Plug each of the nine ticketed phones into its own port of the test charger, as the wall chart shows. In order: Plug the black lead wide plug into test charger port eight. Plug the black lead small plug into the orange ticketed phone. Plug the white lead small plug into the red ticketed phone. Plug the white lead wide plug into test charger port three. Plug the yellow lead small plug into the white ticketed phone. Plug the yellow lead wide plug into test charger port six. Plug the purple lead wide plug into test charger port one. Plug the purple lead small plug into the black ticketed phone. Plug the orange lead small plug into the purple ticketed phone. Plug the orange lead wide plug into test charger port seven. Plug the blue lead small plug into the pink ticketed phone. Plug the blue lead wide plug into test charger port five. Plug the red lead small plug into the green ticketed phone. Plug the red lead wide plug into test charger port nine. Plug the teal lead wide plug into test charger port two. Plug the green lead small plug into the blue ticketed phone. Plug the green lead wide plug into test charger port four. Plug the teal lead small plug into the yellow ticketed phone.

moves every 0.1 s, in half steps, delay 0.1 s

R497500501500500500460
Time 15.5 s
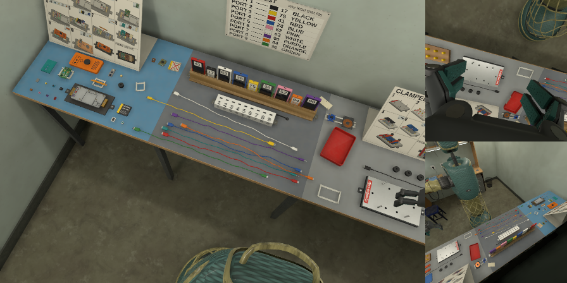C568 R679784300500600499408500539112e702723183

R498500504500506500460
R499504506500516500460
R500510513500534500500
R503518521500552500500
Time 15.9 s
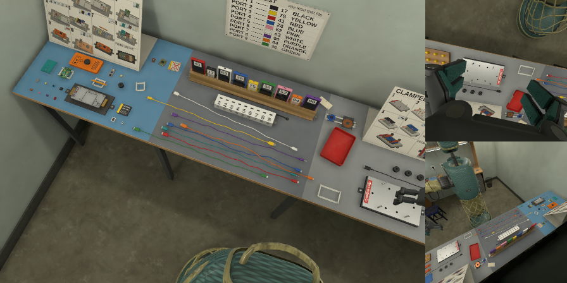C568 R679784301499600499412500548112e702722184

R504522529500566500500
R502526532500574500465
R503526535501578498500
R504526533501580498500
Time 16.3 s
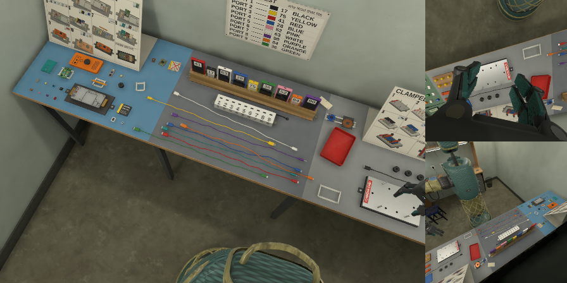C568 R680790307499600499448501585065e703718190

R504526533502582501500
R503526535502580501500
R503528535501580498500
R503528535501580498500e502492537
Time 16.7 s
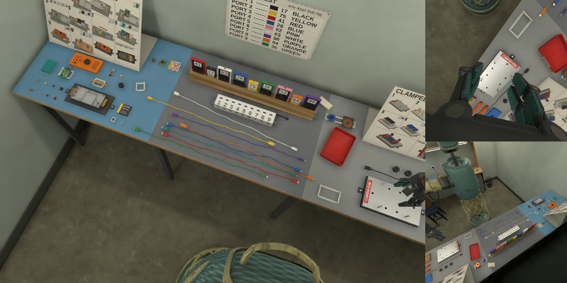C568 R681796315499600499508501600061e703713199

R503528535502580501500
R505528534502582501500
R505528536501582498500
R504528538501580498500
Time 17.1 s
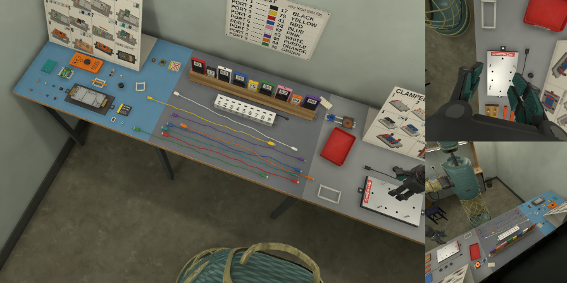C568 R682803323499600499565501576061e703711209

R502528537502580501500
R505528536502580501500
R506530537500580500500
R503530539501580498500
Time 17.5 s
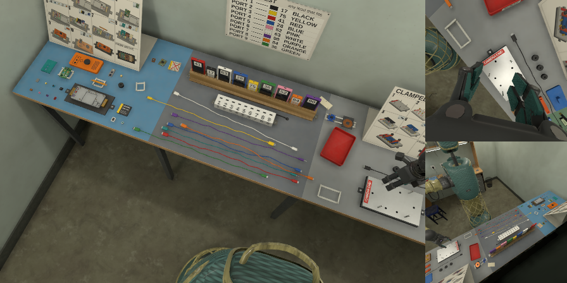C568 R684809331499600499597501524061e702708220

R503530539501582498500e495502547
R504532538502582501500
R505532538502580501500
R505532543501580498500
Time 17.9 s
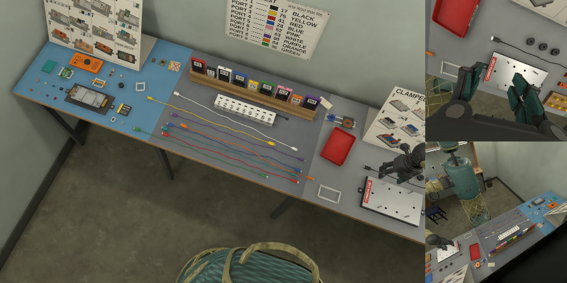C568 R685817340499600499593500462061e701708231

R504534542501580498500
R502534541502580501500
R503534539502580501500
R505538534501580498500
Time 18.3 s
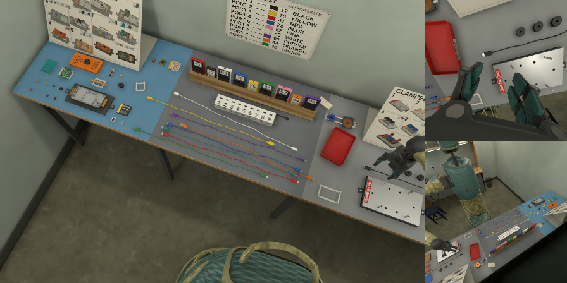C568 R686825349499600499553500415061e698708244

R505542531501580498500
R501544525502578501500
R501544521502574501500
R504546518501568498500
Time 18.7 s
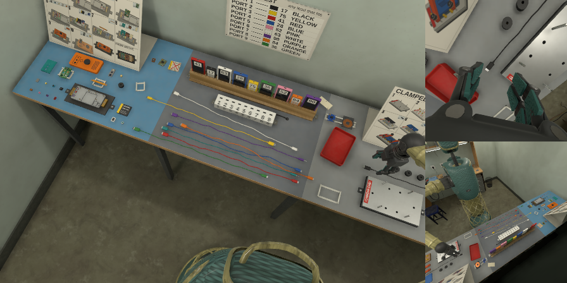C568 R687833355499600499502499400061e694710255

R503538517501552498500
R500526513500532500500
R499512506500516500500
hold
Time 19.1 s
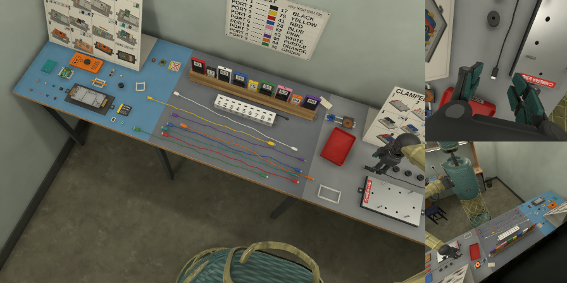C568 R688842359500600499462499408061e692712262

R498500499502502501500
hold
hold
hold
hold
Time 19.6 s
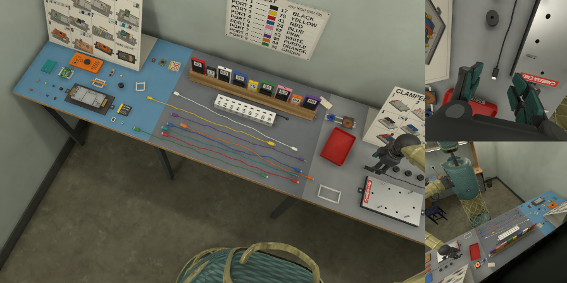C568 R688842359499600500460500408061e692713262

R498498499
hold
R498498499
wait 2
R500508500499498497464
R503518499
R504530497500498500500
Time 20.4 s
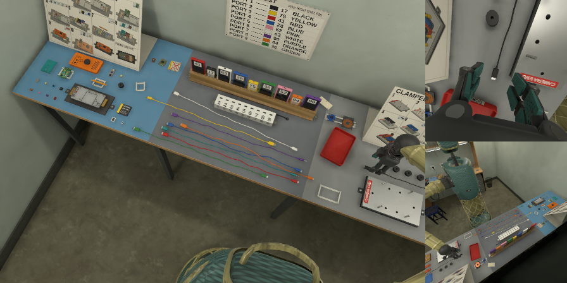C568 R688843358500600500461500408054e692713263

R506536496
R506538496500498500500
R504538497500498500500
R501534498
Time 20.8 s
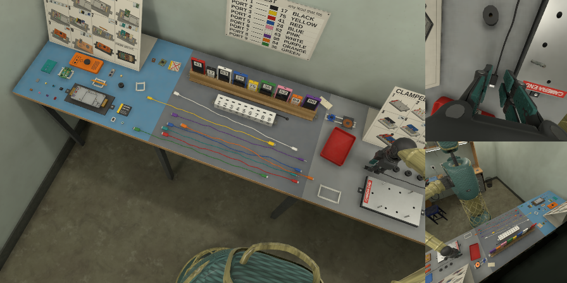C568 R689852358500600499462499407025e692717265

R500528500
R500520500
R499510502
hold
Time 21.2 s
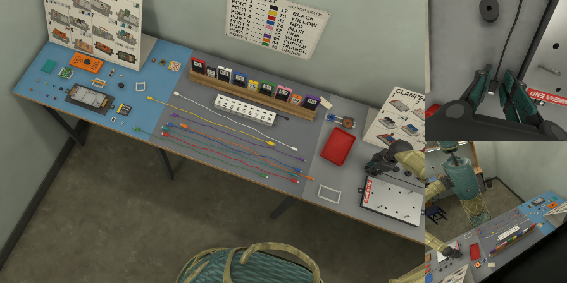C568 R689857358500600500462499407025e692721267

R498500499
hold
hold
R498504499
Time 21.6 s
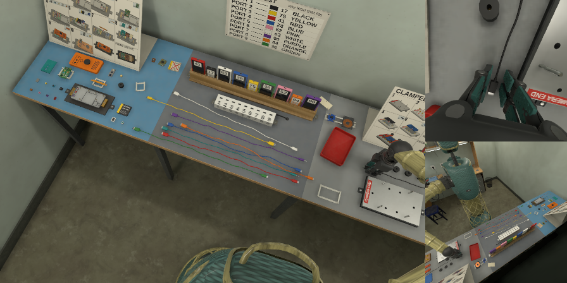C568 R689858357500600500462500407025e692721267

R497508501
hold
hold
R497504501500500500474
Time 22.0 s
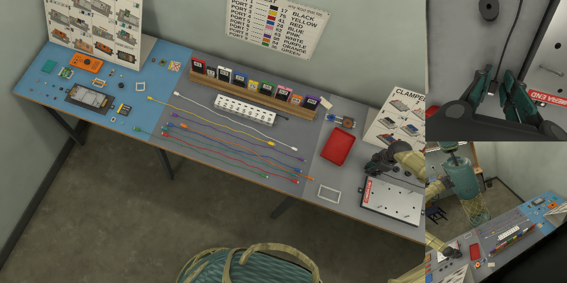C568 R689858357500600499462500407026e691722267

hold
hold
R500502500
hold
hold
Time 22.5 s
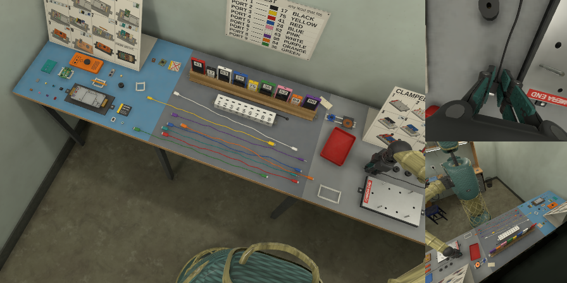C568 R689858357500600499463499407015e691722267

R500494500
R499484502503498499500
R491462504505494498500e506478479
R483438507509490496500e507466472
R474418512515482492500
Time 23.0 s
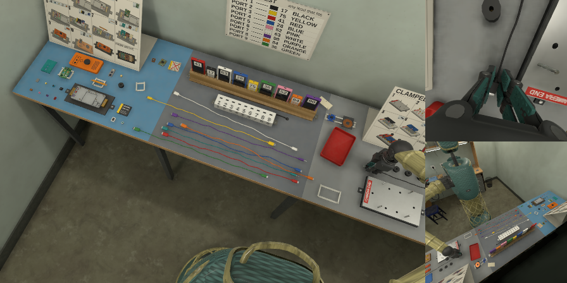C568 R689854358501600501464502407015e692719265

R465408516521476488500
R459404520522474487500
R454408522523472485500
R443420525524472483500
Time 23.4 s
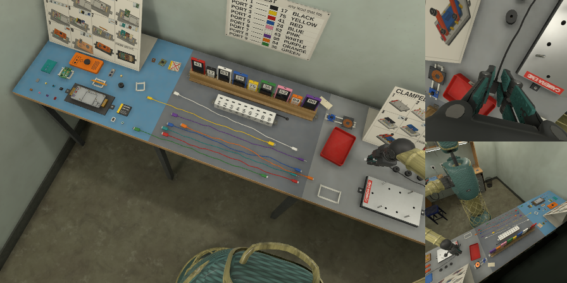C568 R682835361507598517481518403015e693706257

R429436530522472482500
R414454538521472479500
R404466544521474479500e479478534
R402472545521476479500
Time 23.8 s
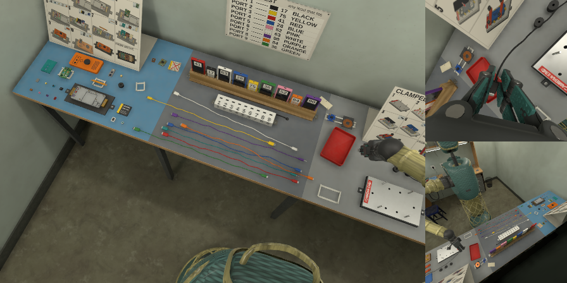C568 R667820368515592537506536407015e689695256

R402472545521476477500
R400472544521476477500
R400472544521476475500
R400472544520478474500
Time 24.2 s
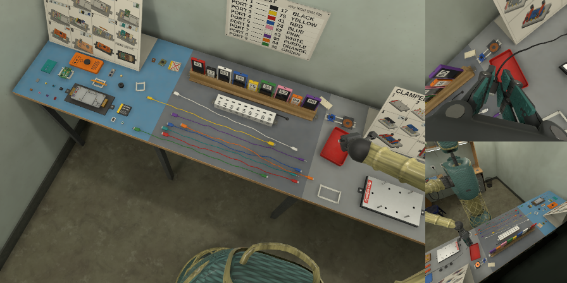C568 R645814378522582554530547417015e684694267

R400474544521480472500
R400480544519480471500e449504580
R401492542519480471500e454528580
R403506543520482470500e457556581
